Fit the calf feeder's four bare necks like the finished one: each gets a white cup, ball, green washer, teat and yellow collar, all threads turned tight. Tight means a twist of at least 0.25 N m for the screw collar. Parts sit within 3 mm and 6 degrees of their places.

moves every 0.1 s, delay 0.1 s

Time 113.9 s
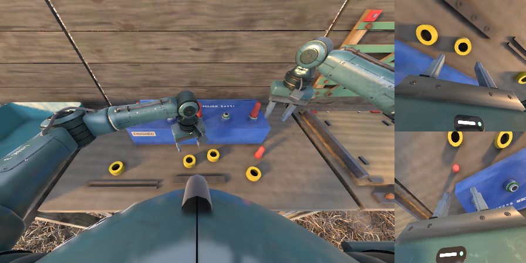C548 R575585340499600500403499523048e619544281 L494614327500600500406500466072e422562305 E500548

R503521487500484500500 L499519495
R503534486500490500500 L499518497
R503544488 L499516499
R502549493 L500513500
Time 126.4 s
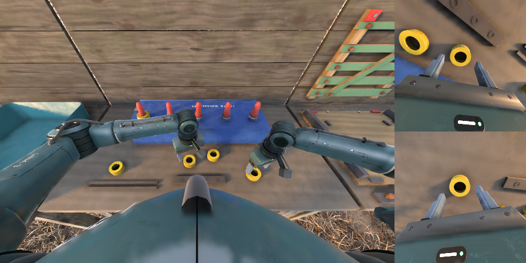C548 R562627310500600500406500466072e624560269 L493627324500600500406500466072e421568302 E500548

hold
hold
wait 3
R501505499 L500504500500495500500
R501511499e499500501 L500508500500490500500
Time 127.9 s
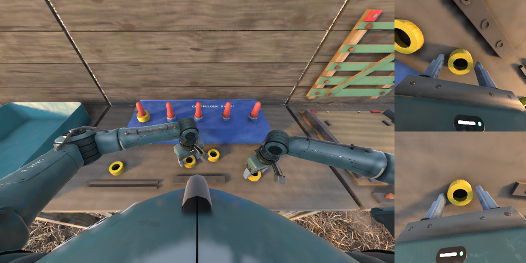C548 R562636309500600500406500466072e622562269 L493636324500600500413500450072e422573300 E500548

hold
L500500500500500500500
L500500500
hold
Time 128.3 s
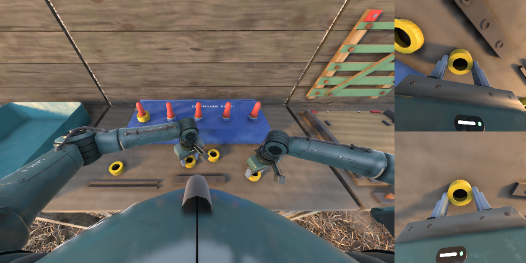C548 R562636309500600500406500466054e622562269 L493636324499600500413500450054e422573300 E500548

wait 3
R500487500 L500492500
R500473500 L500482500
R501459502 L500470500
R501451505 L500462500
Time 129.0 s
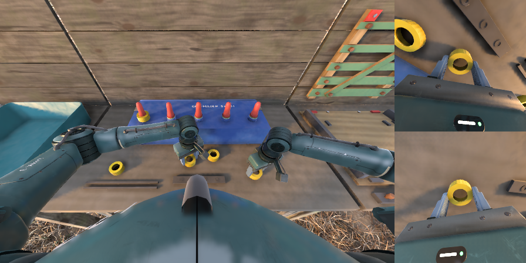C548 R562631309500600500406500466054e623560269 L493633324500600500413500450054e422572300 E500548

R501447511 L500457500e497480508
R501449515 L500457500e498477509
R501455519500498499500 L501456503e501479508
R501463520500495499500 L501457506e504479508
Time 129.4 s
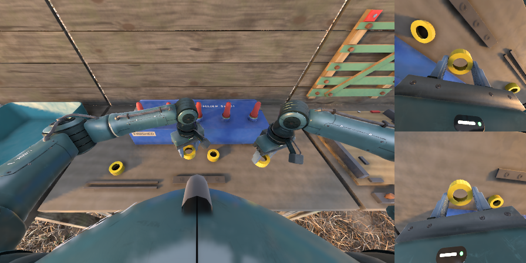C548 R563609314500600500406500466054e624553271 L493615324500600500413500450054e421564304 E500548

R501471520500489500500 L502459510
R501478518500484500500 L503462514500499500500e505475508
R501481519500481500500 L504467516500495500500e506471508
R502481520500481500500 L503472517500490500500e506475506
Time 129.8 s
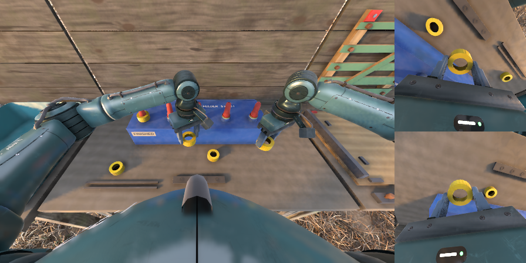C548 R563596322500600500412500452054e622549276 L494597328500600500414500450054e423554307 E500548

R502481522500481500500 L503476519500487500500e507475505
R502481525501481500500 L504478521501486500500e510475505
R502482528501481500500 L505480524501485500500e512480504
R502483530501482500500 L506481526500485499500
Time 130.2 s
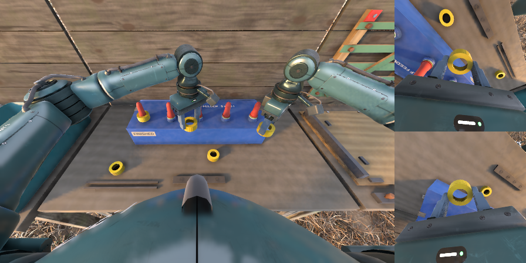C548 R564587332500600500429500429054e618547282 L495586337499600500424500435054e427543310 E500548

R502483532501482500500 L505482529500485499500
R502482533501481499500 L506482531501485500500
R502482533500480499500e482486518 L506482531501485500500
R502482533500481500500 L506483530501485500500
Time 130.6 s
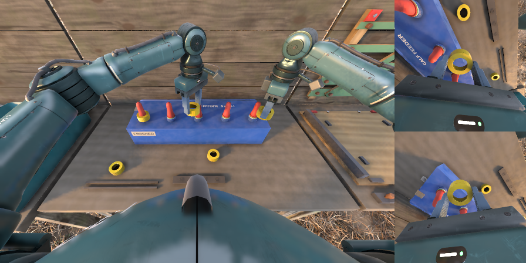C548 R565580345500600500452500412054e611543289 L498578349500600500440500420054e435537311 E500548

R502483531501481500500 L505486528501486500500
R502486529501481500500 L505490524501486500500
R502494527501483500500 L504501522501489500500
R501504523501487500500 L504511520500493500500
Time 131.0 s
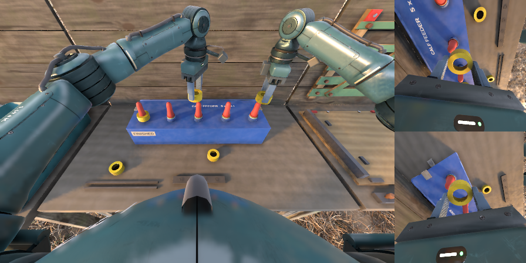C548 R566572359500600500478500402054e603538297 L500572361500600500459500409054e446532311 E500548

R501514516501492499500 L502516513500496500500
R501520508 L501515505
R500514502 L500509501
hold
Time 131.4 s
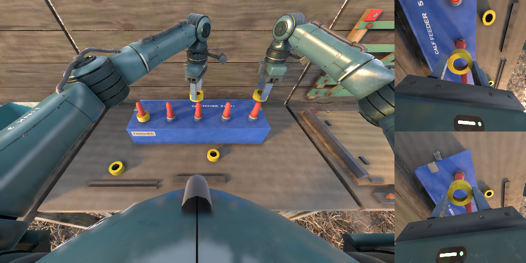C548 R567577366500600500492500400054e598539300 L501578366500600500466500406054e452534311 E500548

hold
hold
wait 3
R504505500 L504505499
R508510500500498501500 L508510498500498500500
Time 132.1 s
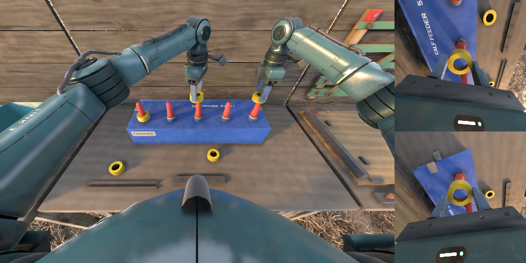C548 R567579366500600500491500400054e598539300 L501578366500600500466500406054e452534311 E500548

R507516500500492501500 L507515498500493500500
R502519500500487500500 L503518499500487500500
R499520501500484499500 L500521500500484500500
R499520501500483500500 L500521500500483500500
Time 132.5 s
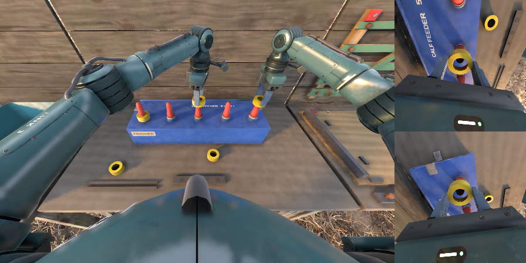C548 R569585366500600500502500400054e600542299 L504584366499600500476500403054e453537311 E500548

R500521500500483500500 L500521500501483500500e498508501
R501521500501484500500 L500521500501484500500
R500521500501484500500e502506498 L500520500500484499500
R500519500500486500500e501505498 L500520500500485499500
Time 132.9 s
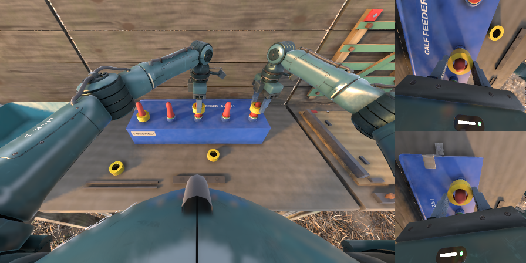C548 R569594366500600500527500404054e600546298 L504593366499600500501500400054e452542311 E500548

R500515500500490500500e499504501 L500515501500490500500
R500511500500495500500 L500511500500495500500
R500508500 L500507500
R500507500 L500507500
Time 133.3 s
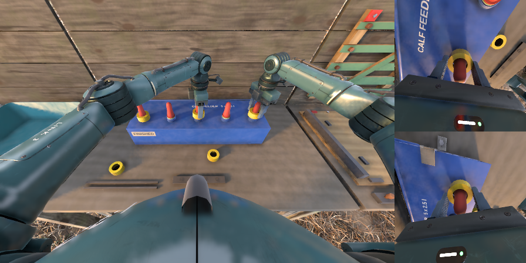C548 R569601366500600500542500409054e600548298 L504601366500600500517500401054e453545311 E500548

R500504500
hold
L500502500
hold
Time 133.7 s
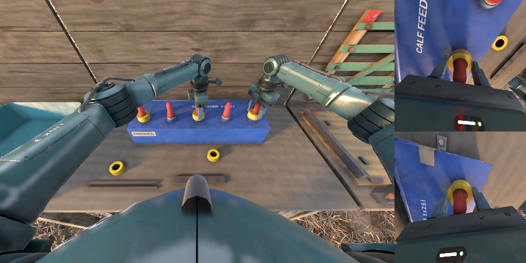C548 R569602366500600501542501409054e600549298 L504602366500600500517500401054e453546311 E500548

R501503500500503500500 L500502500500504501500
R501503500499518500500 L500502500500523501500
R501503500499535500500 L500502500500543501500
R501503500499543500500 L500502500499553500500
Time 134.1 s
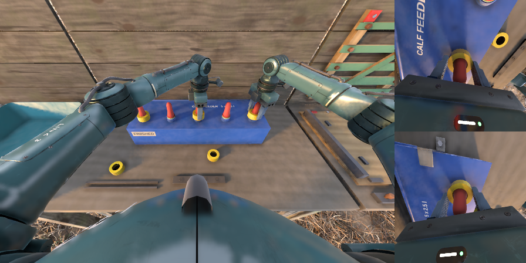C548 R569602366500600501532501405054e600549298 L504602366500600500503500400054e453546311 E500548

R501503500499545501500 L500502500499556500500
R501502500500545501500 L500502500499556501500e499497500
R501502500500544500500 L500502500499553501500
R501502500499533500500e500499500 L500502500499541501500
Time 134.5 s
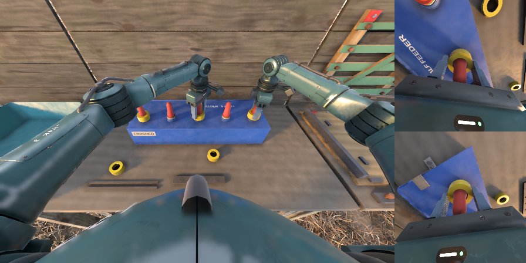C548 R569602366500600501469501405054e600551298 L504602366500600501431501428054e452546311 E500548

R501502500499521500500 L500502501499527501500
R501502500499516500500 L501502501499521501500
R501502500499515500500 L501502501500519501500
R501502499499515500500 L501502501500519500500
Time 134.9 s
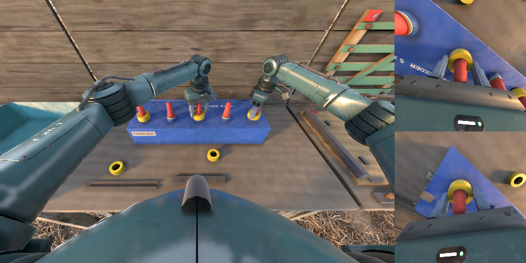C548 R569602366500600501436501423054e600550298 L504602366500600500406500467054e452546311 E500548

R501502499499517500500 L501502501500521500500
R501502499499527501500 L501502501500534500500
R501502499499538501500 L501502501499548501500e501496499
R501502499499544501500 L501502501499554501500
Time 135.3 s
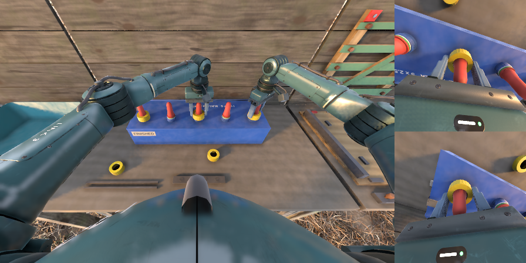C548 R569602366501600501416501445054e600551298 L504602366500600501400500503054e452546311 E500548

R501502499499545501500 L501502501500555501500
R500502499498545501500 L501502501500556500500
R500502499498545501500e498501501 L501502501500557500500
R500502499499545501500 L502502500500557500500
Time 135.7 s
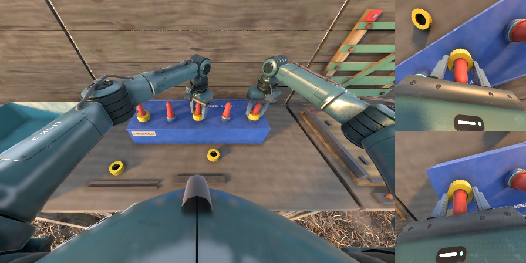C548 R569602366501600501400501507054e599553298 L503602366500600500433500574054e452545311 E500548

R500502499499545501500 L502502500499556500500
R500502499499545501500 L502502500499556501500e502497499
R500502499500544501500 L502502500499556501500
R500502499500544501500 L502502500499556500500
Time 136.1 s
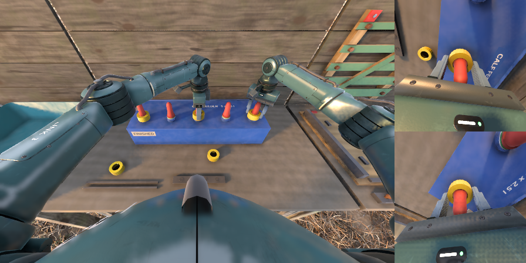C548 R569603366501600500426501567054e599554298 L503603366500600500509500600054e452545311 E500548

R499502500500545501500e500502499 L502502500499556500500
R499502500500545501500 L502502500499556500500
R499502500500545502500 L501502500499556501500
R499502500500544502500 L501502499499556501500
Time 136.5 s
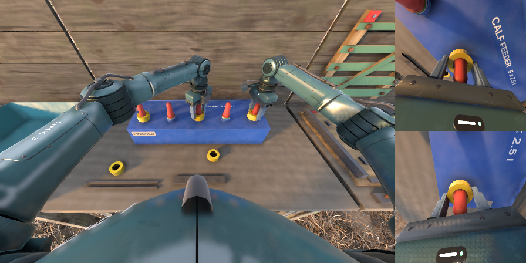C548 R570603366501600500483500599054e598555298 L503603366501600500579499562054e452545311 E500548

R499502500500544501500 L501501499499556501500e501498500
R499502500500545500500 L501501499499557501500
R499502500499542501500 L501501499499553501500
R499502500499526501500e499500501 L501501499499533501500
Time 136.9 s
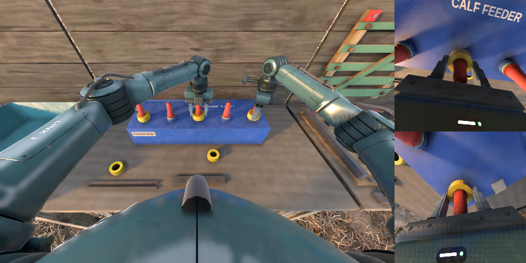C548 R569603366500600500547500588054e598557298 L503603366501600500599499484054e452544311 E500548

hold
L501501500500503501500
R500502501500500500500
hold
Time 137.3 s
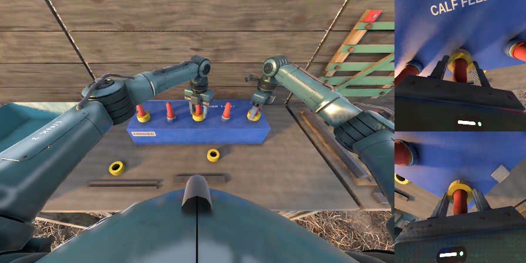C548 R569603366500600500566500575054e598557298 L504603366500600500590500456054e453544311 E500548

hold
R500500500
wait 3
R500501501500490500511 L501501500500490500511
R500502501500477500500 L501501500500477500500
R500501500500463500500 L500501500501462500500
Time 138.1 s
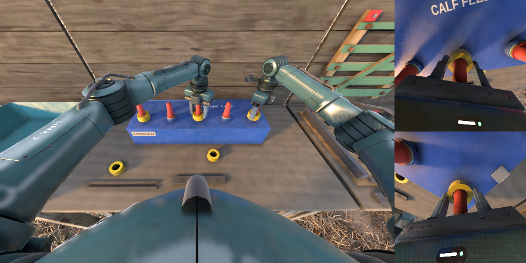C548 R569603366500600500562500579058e598557298 L504603366500600499592499461057e453545311 E500548

R500500500500452500500 L500500500501451500500
R500500500500446500500 L500500500501446500500
R500501500500444500500e502494500 L500500500500445500500e500498500
R500500500501445500500 L500500500500444500500
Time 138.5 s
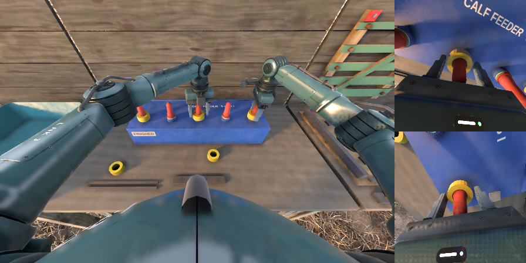C548 R569603366500600499500501600065e598556298 L504603366500600500596500527065e453546311 E500548

R500499500501445500500 L499499500501444500500
R500500500500445499500 L500500499501445499500
R500501500500445499500e502494499 L500500500501444499500
R500500500501445500500 L500500501500444500500
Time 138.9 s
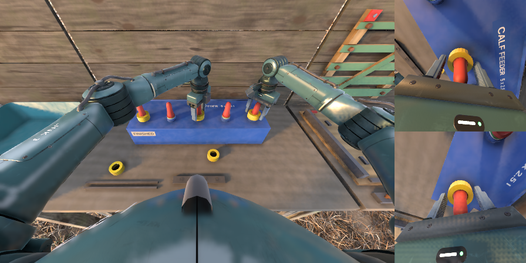C548 R569603366501600500427501568065e598554298 L504603366501600500546500589065e452546311 E500548

R501499500501445500500 L500500500500444500500e502499500
R500500500500445500500 L500501500501445500500
R499500500500445500500 L500500500501445500500
R499500500500444500500 L500500500501444499500
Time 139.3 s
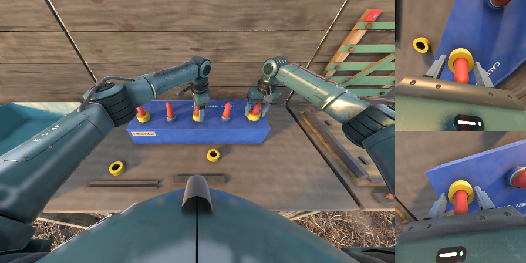C548 R569603366500600500400500493065e599552298 L504603366500600500465500594065e452546311 E500548

R500500500501444499500 L500500500501444499500
R500500500501445499500e502494500 L499500500500445499500e500498501
R500500500500445500500 L500500500500445499500
R500500500500445500500 L500500500501444500500
